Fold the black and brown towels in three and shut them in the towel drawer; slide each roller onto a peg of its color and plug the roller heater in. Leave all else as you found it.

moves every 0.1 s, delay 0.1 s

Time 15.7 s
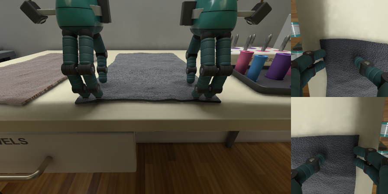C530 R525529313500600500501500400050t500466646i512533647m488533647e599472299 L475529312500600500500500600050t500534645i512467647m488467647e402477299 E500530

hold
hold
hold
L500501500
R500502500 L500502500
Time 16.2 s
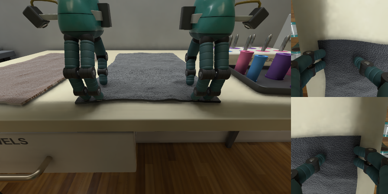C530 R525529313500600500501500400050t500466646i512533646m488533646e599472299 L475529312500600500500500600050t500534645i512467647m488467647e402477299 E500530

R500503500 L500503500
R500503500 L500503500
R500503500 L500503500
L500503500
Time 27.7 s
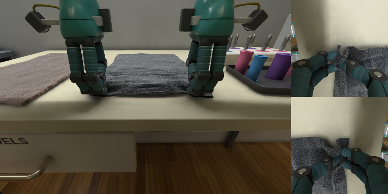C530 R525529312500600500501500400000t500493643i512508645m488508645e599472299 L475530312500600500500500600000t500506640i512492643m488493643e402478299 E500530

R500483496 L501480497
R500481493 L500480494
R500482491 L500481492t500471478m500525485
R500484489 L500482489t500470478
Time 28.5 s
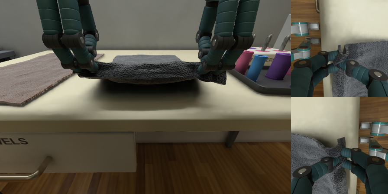C530 R525515303500600501501501400000t500493643i512508645m488508645e600465299 L475515303500600500499500600000t500506640i512493644m488493643e402470300 E500530

R500489482 L500489482
R500489482 L500489482
R500489482 L500489482
R500489482 L500489482
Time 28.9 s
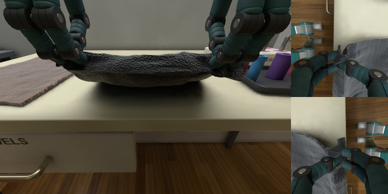C530 R525511295500600500501500400000t500493643i512508645m488508645e600462299 L475510295500600500499500600000t500506640i512493644m488493643e403467300 E500530

R500488482 L500489482
R500489482 L500489482
R500490483 L500490483
R500491486 L500491486
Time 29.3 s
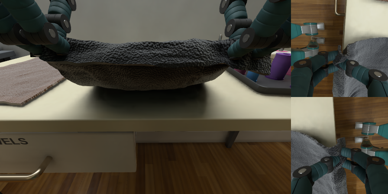C530 R526506287500600501501501400000t500493643i512508645m488508645e599458300 L476505287500600500499500600000t500506640i512493644m488493643e404464301 E500530

R500494490 L499494490
R500497495 L499497495
L500499498
hold
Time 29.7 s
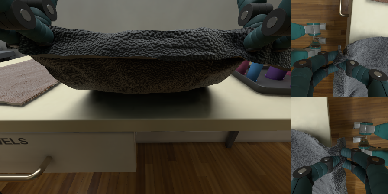C530 R526504285500600500501500400000t500493643i512508645m488508645e598457300 L475504284500600500499500600000t500506640i512493644m488493643e405462301 E500530

hold
hold
R499500503 L500501504
R499501507 L500501508
R500502512e502498498 L500501511
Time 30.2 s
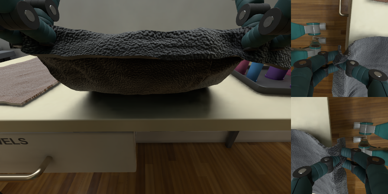C530 R525504286500600500501500400000t500493643i512508645m488508645e598457300 L476504286500600500499500600000t500506640i512493644m488493643e404463301 E500530

R500502515e503498498 L500502514
R500501515e502502499 L500502516
R500502515 L500503516e498495498
R500502516 L500502515e497488497
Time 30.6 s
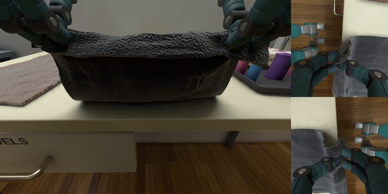C530 R525505293500600500501500400000t500493643i512508645m488508645e599458299 L476505292500600500499500600000t500506640i512493644m488493643e403462300 E500530

R500503515 L500502515e497490497
R500503515 L500503515500500500500
R500504515 L500504516
R500505515 L500505515
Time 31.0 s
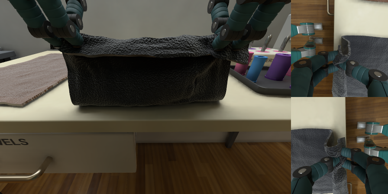C530 R525506299500600500501500400000t500493643i512508645m488508645e599460299 L475506299500600499499501600000t500506640i512493644m488493643e402461300 E500530

R500505515 L500505515
R500505515 L500506515
R500506514 L501506514
R500507514 L501507514
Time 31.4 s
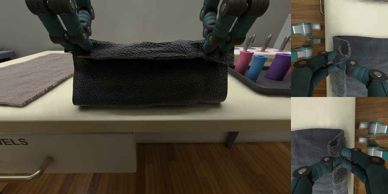C530 R525509306500600500501500400000t500493643i512508645m488508645e599462299 L475509305500600499499501600000t500506640i512493644m488493643e402463300 E500530

R500508514 L500508514
R500508513 L500508513
R500509513 L500509513
R500510512 L500509512
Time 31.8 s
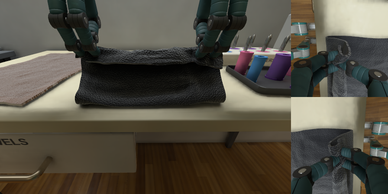C530 R525512312500600500501500400000t500493643i512508645m488508645e599464300 L475513311500600499499501600000t500506640i512493644m488493643e403465300 E500530

R500510511 L500510512
R500510511 L500511511
R500511511 L500512511
R500512510 L500512510
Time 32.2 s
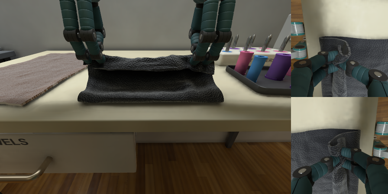C530 R525517317500600500501500400000t500493643i512508645m488508645e598467300 L475517316500600499499501600000t500506640i512493644m488493643e403468300 E500530

R500512509 L500511509
R500510508 L500509508
R500507505 L500507505
L500504502
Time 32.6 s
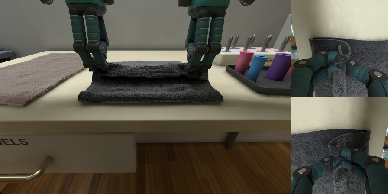C530 R525521320500600500501500400000t500493643i512508645m488508645e597469300 L475521320500600499499501600000t500506640i512493644m488493643e404470301 E500530

R500501501 L500501501
hold
hold
R500501501 L500501501
R500502503 L500502503
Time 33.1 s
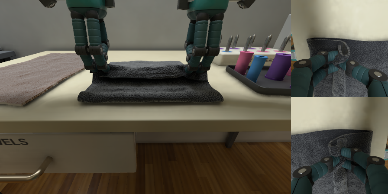C530 R525522321500600500501500400000t500493643i512508645m488508645e597469300 L475522320500600500499500600000t500506640i512493644m488493643e404471301 E500530

R500504505 L500504506
R500505506 L500505507
R500506507500501500500 L501505507
R500506507 L501505507501500500500
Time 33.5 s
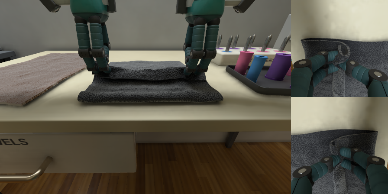C530 R525524323500600500500500400000t500493643i512508645m488508645e597470301 L475524323500600499500501600000t500506640i512493644m488493643e405471301 E500530

R500504506 L500504506
R500503504 L500503504
hold
R500501501 L500501501
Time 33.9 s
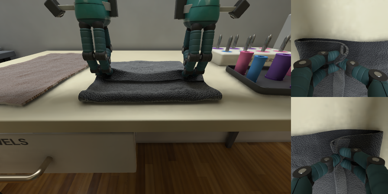C530 R525525325500600500500500400000t500493643i512508645m488508645e596471301 L475525325500600500500500600000t500506640i512493644m488493643e405472301 E500530

hold
hold
R500499500499500500500t500533474i500471482 L500499500t500471479m500525486
R500499501t500525483i500479488m500478488 L500499501t500472480i500525486m500524487
R499498502t500505497i500496498m500496498 L500499502t500480488i500517491m500516492
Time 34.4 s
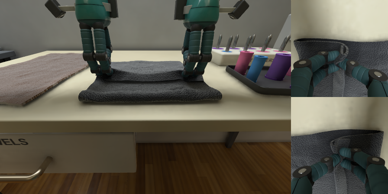C530 R525525325500600499500499400000t500493643i512508645m488508645e596471301 L475525325500600500500500600000t500506641i512493644m488493643e405472301 E500530

R499498503t500492502i500506501m500506501 L500499503t500498499i500502499m500501499
R500499503t500480503i500517502m500517502 L500498503t500519505i500483503m500482503
R500499502t500487503i500511502m500510502 L500498503500500499500t500514505i500489503m500488503
R500499502500499500500t500486502i500513501m500513501 L500499502t500522504i500481502m500480503
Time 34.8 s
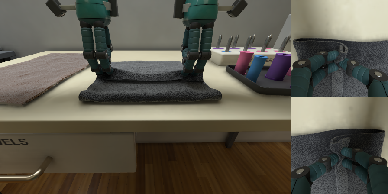C530 R525525326500600499500499400019t500482645i512517646m488517646e595471301 L475525326500600500499500600011t500514643i512486645m488486645e406472301 E500530

R500498503t500486500i500514500m500514500 L500499502t500517501i500483501m500483501
R500498503t500489500m500512500 L500499503i500487500m500487500
R500498502i500508500 L500498503t500506500
R500498502 L500498502
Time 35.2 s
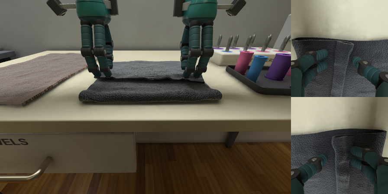C530 R525524327500600499501499400045t500468646i512530647m488530647e595471301 L475524327500600500499500600046t500532646i512469647m488469647e406472301 E500530

R500498502i500501500 L500498502
R500498502 L500498502
R500498502 L500498503
R500498503 L500498503
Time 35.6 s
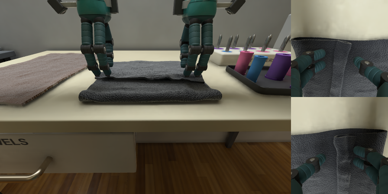C530 R525523328500600499501499400049t500467646i512533647m488533647e595470302 L475523328500600500499500600050t500534646i512467647m488467646e406471302 E500530

R500498503 L500498502
L500498501
R500499501 L500499501
hold
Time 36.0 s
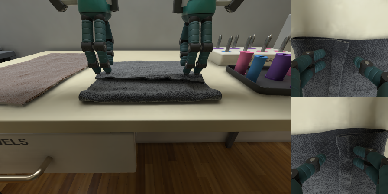C530 R525522329500600499501499400049t500467646i512533647m488533647e594470302 L475522329500600500499500600050t500534646i512467647m488467646e406471302 E500530

hold
hold
R500500498502500500500t500499500i500501500m500501500 L500500499501500500500t500501500i500499500
R500499497504500500500t500497500i500502500m500502500 L500500499503500500500t500502500i500498500m500498500
R499500495506500500500 L501500498506500501500
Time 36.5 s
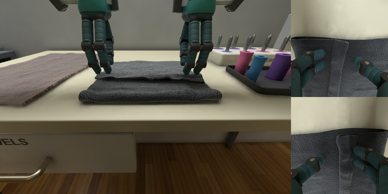C530 R525522329500600501501501400050t500466646i512533647m488533647e595469301 L475522329500600501500499600050t500534646i512467647m488467646e406471301 E500530

R499500494508500500500t500497500i500503500m500503500e505495498 L501500497508500501500t500503500i500497500m500497500
R499500493509500500500 L501500497509500500500t500502500i500498500
R499499493509500500500t500498500i500503500m500503500 L501501497509500500500t500503500i500497500m500497500
R498500493509500500500t500498500 L501501497509500500500t500502500
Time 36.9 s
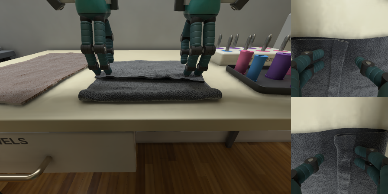C530 R524521327500599514501514401055t500463646i512536647m488536647e597468301 L476522328500599514500486599056t500537646i512464647m488464646e404470301 E500530

R499501493509500500500t500498500i500502500m500502500 L501501497508500500500t500502500i500498500
R499503495507500500500 L502503498506500500500
R500505497504500500500 L502505499504500500500
R500507499502500500500 L501507500502500500500
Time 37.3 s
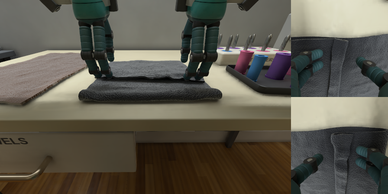C530 R524522324500597525501525403059t500461646i512538647m488537647e598468300 L477523328500597524500476597059t500539646i512463647m488463646e404471301 E500530

R500508501 L500508501501500500500
R500507503 L500507503e500500500
R500505506 L500505504
R500503507 L500502506
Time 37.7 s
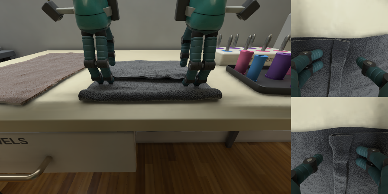C530 R524525325500597526501526403059t500461646i512538647m488537647e598470300 L477526328499597526500474597059t500539646i512462647m488463646e404472301 E500530

R500501508 L500501506
R500500509 L500500507
R500500509 L500500507
R500500509 L500500507
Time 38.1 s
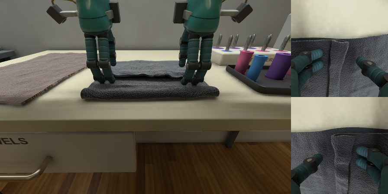C530 R524526329500597526500526403059t500461646i512538647m488538647e598470300 L477526331499597525500475597060t500539646i512462647m488463646e404472301 E500530

R500499509 L500499508
R500498509 L500498508
R499497508 L500497508
R499497507 L500497507
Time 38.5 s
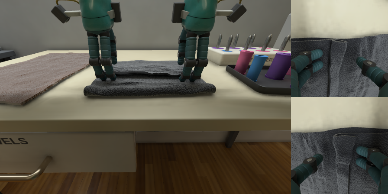C530 R524525333500597526501526403059t500461646i512538647m488538647e597470301 L476526334499597525500475597060t500539646i512462647m488463646e405471301 E500530

R500498505 L500498505
hold
hold
hold
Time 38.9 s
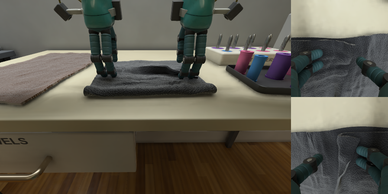C530 R524524334500597526501526403059t500461646i512538647m488538647e596470301 L476525336499597525500475597060t500539646i512462647m488463646e405471301 E500530

hold
R500500503 L500499502
R501499505 L500498503
R501499508 L500496505
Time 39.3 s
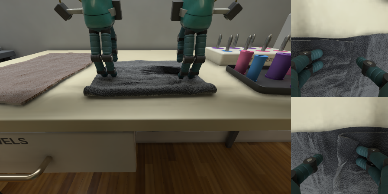C530 R524524335500597526501526403059t500461646i512538647m488538647e596469301 L476525337499597525500475597060t500539646i512462647m488463646e405471301 E500530

R501499510 L500495506
R501499511 L500495507
R502498510 L500495507
R502498511 L500495507
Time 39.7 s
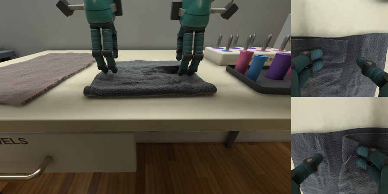C530 R525524340500597526501526403059t500461646i512538647m488538647e596469301 L476522340499597525500475597060t500539646i512462647m488463646e406470302 E500530

R501499511 L500495507501500500500
R500500510 L501496508
R500499510 L501496509
R501499510 L500496510
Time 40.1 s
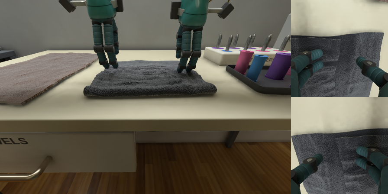C530 R525523345500597526501526403059t500461646i512538647m488538647e595469302 L477520343499597526500474597060t500539646i512462647m488463646e407469302 E500530

R500499510 L500497510
R500499510 L500498510
R500499510 L500498511
R500500509 L500497511
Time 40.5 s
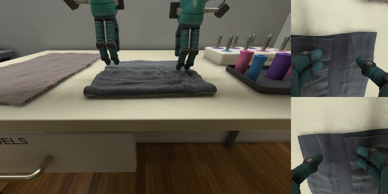C530 R525523349500597526501526403059t500461646i512538647m488538647e593469303 L477519348499597526500474597060t500539646i512462647m488463646e409469303 E500530

R500500509 L500497510
R500499508 L500498508
R500499506 L500499506
L500499504
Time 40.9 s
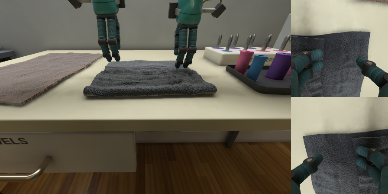C530 R525523352500597526501526403059t500461646i512538647m488538647e592469303 L476518351499597526500474597060t500539646i512462647m488463646e410468304 E500530

hold
hold
hold
R500499503497501500500t500501500i500499500m500499500 L499501503497500500500t500499500i500501500
R499496507493501500500t500503500i500497500m500497500 L498500507493500500500t500497500i500503500m500502500
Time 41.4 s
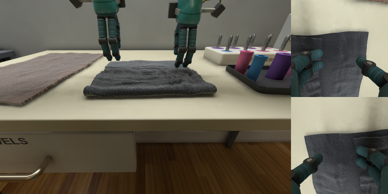C530 R525523353500597526501526403059t500461646i512538647m488538647e592469303 L476518352499597526500474597060t500539646i512462647m488463646e410468304 E500530

R498494511490500500500t500510498i500492499m500492499 L497500511490500500500t500489498i500508499m500508499
R498493513488500500500t500503500i500497500m500497500 L495500514488500500500t500497500i500503500m500503500
R498494514486500500500t500509498i500493499m500493499 L495501515487500499500t500492498i500507499m500507499
R498495515487500500500t500498500i500500501m500501500 L496501516487500499500t500502501i500500501m500500501
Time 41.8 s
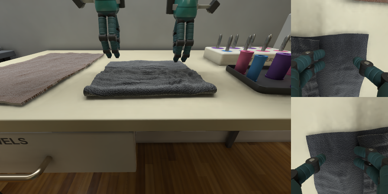C530 R524520357500600510500510400049t500467645i512533646m488533646e582467307 L475518357500600510499490600048t500533645i512467646m488467646e417468306 E500530

R498499517493500500500t500498500i500501500m500501500 L498504518492500500500
R499502520498500500500t500496501 L499506520
R500504517i500501500 L499505517i500499500
R500503512 L499504513
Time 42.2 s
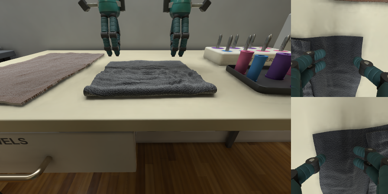C530 R524520364500600499500499400050t500466645i512533646m488533646e573467309 L474520364500600499499501600049t500534646i512467647m488467647e426468308 E500530

R500502507
L500501502
R500500500
hold
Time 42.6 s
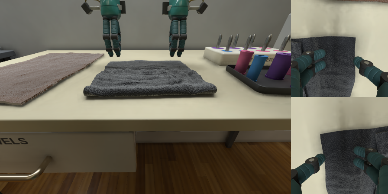C530 R524521367500600500500500400050t500466645i512533647m488533646e571467309 L474521367500600500499500600050t500534646i512467647m488467647e427468309 E500530

R501501500
R500505500 L500504500
R500509501 L500509499
R500514501 L500515498
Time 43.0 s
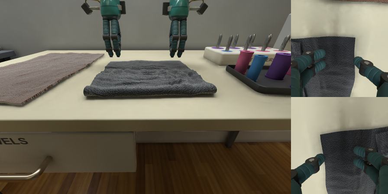C530 R524522367500600500500500400050t500466645i512533647m488533646e571468309 L474522367500600500499500600050t500534646i512467647m488467647e427469309 E500530

R500517502e500505499 L500518498
R501515501 L500516499
R501510501 L500511499
R500506501 L500506499
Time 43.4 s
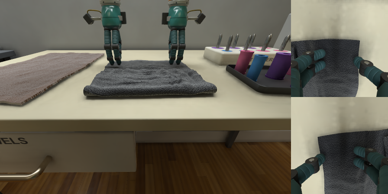C530 R524528368500600500500500400050t500466645i512533647m488533646e571470309 L474529366500600500499500600050t500534646i512467647m488467647e426472308 E500530

L500502500
R500500500
hold
hold
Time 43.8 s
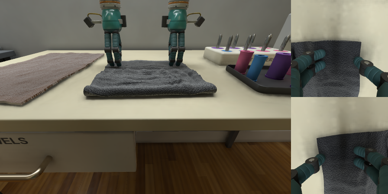C530 R524529368500600500500500400050t500466645i512533647m488533646e571471309 L474529366500600500499500600050t500534646i512467647m488467647e426472308 E500530

R500502500 L500501500
L500502500
R500502500 L499503500
R500503500m500500501
Li500499500
L500503500
R500504500 Lt500501499
hold
Lm500499499
L500503501
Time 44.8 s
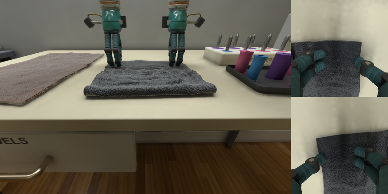C530 R524529368500600500500500400050t500466645i512533646m488533647e571471309 L474530366500600500499500600050t500535645i512468646m488468647e426473309 E500530

Ri500501500
Lm500499500
Rt500504500i500497500m500497500 Lt500497501i500503501m500503501
R500503501t500517496i500487498m500487497 L500503500t500492499i500506499m500506500
Rt500534488i500474493m500473492 Lt500474492i500520495m500520495
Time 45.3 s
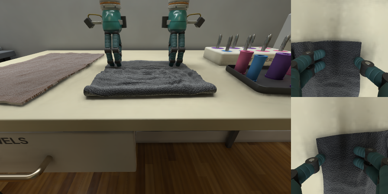C530 R524529368500600500500500400047t500467645i512532646m488532647e571471309 L474530366500600500499500600049t500533645i512468646m488468646e426473309 E500530

Rt500541479i500466487m500465487 Lt500459480i500534488m500533488
R500502500t500528486i500474491m500474491 Lt500465482i500531489m500530489
R500501500t500511497i500486497m500486497 L499501500t500482493i500519495m500518495
R501502500t500506500i500491499m500491499 L499501500t500491499i500512498m500510499
